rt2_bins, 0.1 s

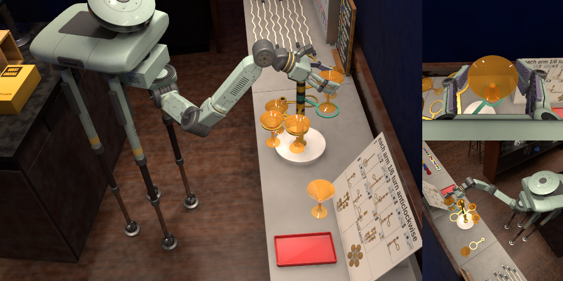R 922 -52 1251, 81 31 -50, 35 -94 0, 88. Base. Camera 1134 -1266 2209, -35 62 -70, 92 38 -12

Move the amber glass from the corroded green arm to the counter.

0 128 120 128 128 128 126 74 128 128 128
